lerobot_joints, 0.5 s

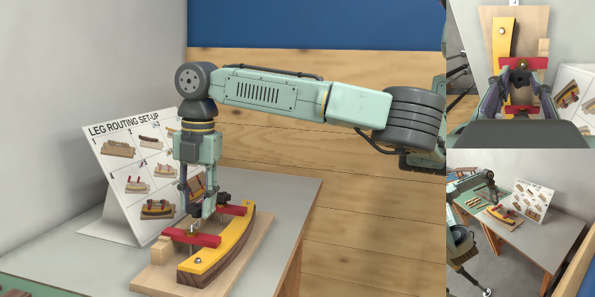R joints -95 108 85 86 -108 -95 -95, 586 417 130, 1 0 -100, 98 20 1, 39. Torso joints 617. Base. Camera 151 1019 424, 52 -82 -23, -84 -54 2
{"j1.pos": -94.6, "j2.pos": 107.9, "j3.pos": 85.0, "j4.pos": 86.4, "j5.pos": -107.7, "j6.pos": -95.4, "j7.pos": -94.8, "grip.pos": 32, "t1.pos": 616.9, "forward.pos": 0.0, "left.pos": 0.0, "turn_left.pos": 0.0}

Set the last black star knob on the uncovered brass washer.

{"j1.pos": -93.4, "j2.pos": 107.7, "j3.pos": 87.2, "j4.pos": 83.9, "j5.pos": -107.5, "j6.pos": -94.6, "j7.pos": -97.0, "grip.pos": 25, "t1.pos": 617.1, "forward.pos": 0.1, "left.pos": 0.0, "turn_left.pos": 0.0}
